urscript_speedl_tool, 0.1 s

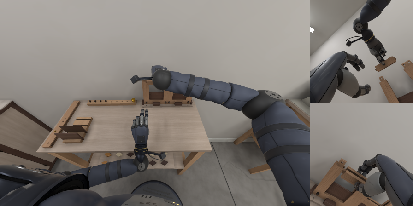R 2 339 488, -3 90 44, -5 -45 89, 18, tips 15 31 124, 24 63 126, 6 64 125, -10 43 56, -22 42 51. L -49 430 316, -1 -3 100, -1 100 3, 45, tips 15 -17 125, 24 -76 125, 6 -76 125, -10 -40 66, -22 -39 60. Base. Head 12 47. Camera 618, 0 73 68, 100 0 0

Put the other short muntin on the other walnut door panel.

speedl(in_tool([-0.011, 0.171, 0.089, -0.28, -0.11, 0.18]), a=5) # right
rq_move(246) # right
set_thumb([0.000, 0.000, 0.000]) # right
set_index([0.000, 0.000, 0.000]) # right
set_middle([0.000, 0.000, 0.000]) # right
set_ring([0.000, 0.000, 0.000]) # right
set_little([0.000, 0.000, 0.000]) # right
speedl(in_tool([0.000, 0.000, 0.000, 0.00, 0.00, 0.00]), a=5) # left
rq_move(137) # left
set_thumb([0.000, 0.000, 0.000]) # left
set_index([0.000, 0.000, 0.000]) # left
set_middle([0.000, 0.000, 0.000]) # left
set_ring([0.000, 0.000, 0.000]) # left
set_little([0.000, 0.000, 0.000]) # left
set_base([0.000, 0.000, 0.00])
set_head([0.00, 0.00])
